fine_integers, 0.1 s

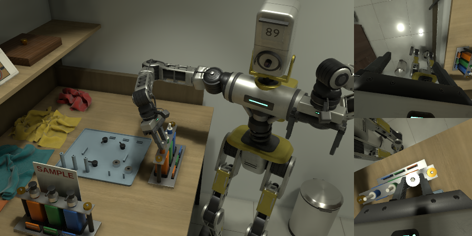R 332 -290 178, -9 41 -91, 98 20 0, 32. L 369 236 443, 0 0 -100, 0 -100 0, 110. Base. Camera 1176 293 977, -71 -44 -55, -54 84 4
33233,-29050,17795,-17586,-21541,-3812,3224,36946,23583,44331,31409,4,18,11000,0,0,0

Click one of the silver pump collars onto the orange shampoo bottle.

32995,-29201,17795,-17580,-21533,-3812,2617,36947,23585,44329,31409,5,18,11000,-2,-4,0
